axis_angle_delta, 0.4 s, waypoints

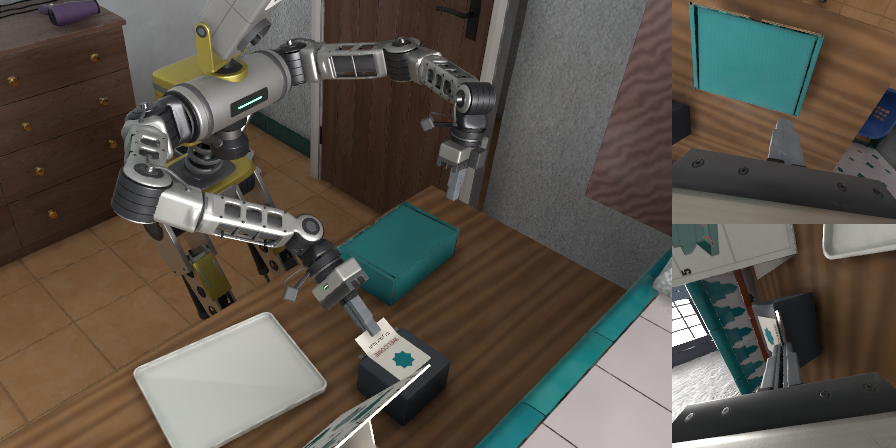R 632 -247 91, 84 -11 -53, -53 6 -85, 2. L 580 112 169, 0 -13 -99, 7 99 -13, 0. Base. Camera 1043 -920 928, -47 64 -61, 79 61 3

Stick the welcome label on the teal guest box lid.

right position: 0.0 0.0 0.0; rotation: 0.65 -0.64 -0.41 0.4; gripper: 0.0
left position: 0.0 0.0 0.0; rotation: 0.74 -0.66 0.08 0.2
base: 0.0 0.0 0.0
